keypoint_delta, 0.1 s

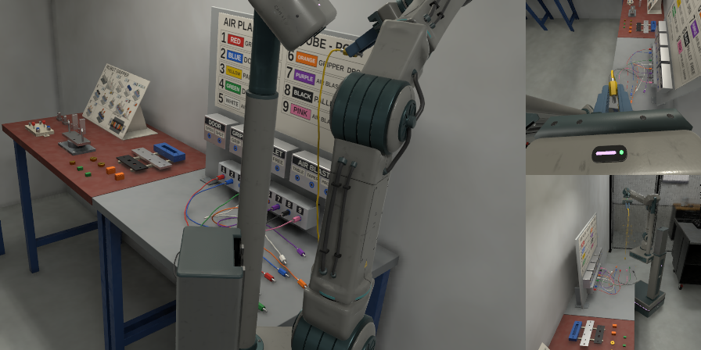R 194 152 1002, -60 67 43, 59 1 81, 15. Base. Camera 1686, 3 40 92, 100 -8 0

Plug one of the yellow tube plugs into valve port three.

R508490522517497530503496504 B500500500
